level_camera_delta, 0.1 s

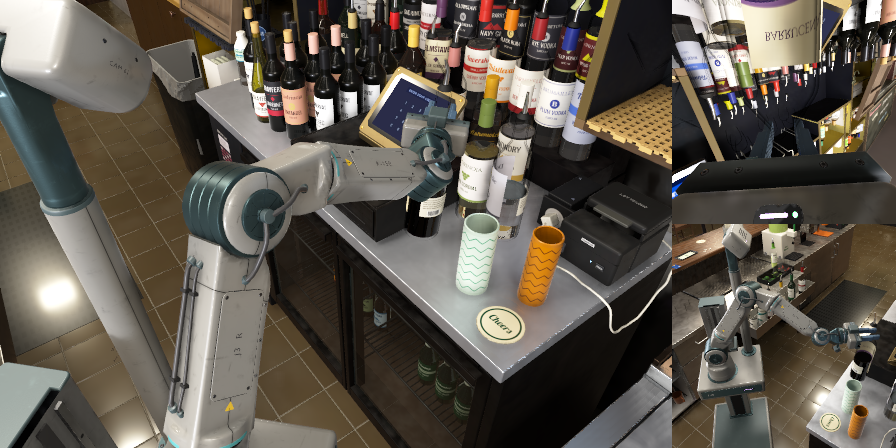R 178 474 892, 27 1 96, -96 -7 27, 29. Camera 839, -3 64 77, 100 5 0

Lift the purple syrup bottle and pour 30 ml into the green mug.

R505472484504501509471
